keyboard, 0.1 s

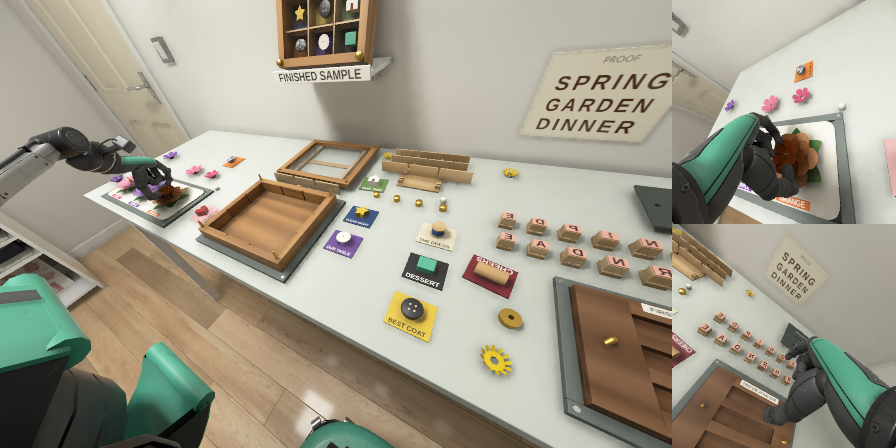R 367 193 109, 0 100 0, 51 0 86, 57, tips 15 -2 124, 15 96 125, 6 43 74, -10 40 66, -22 39 59. L -537 303 523, 2 100 1, 2 1 -100, 20, tips 17 -22 107, 17 -71 108, 6 -43 69, -10 -41 61, -21 -40 55. Base. Head 31 30. Camera 1163, -10 69 72, 99 15 0

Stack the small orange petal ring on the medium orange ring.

L> d3 r8 z6 thumb -1 3 0 index -1 -3 0 ring 0 0 2 little -1 0 1
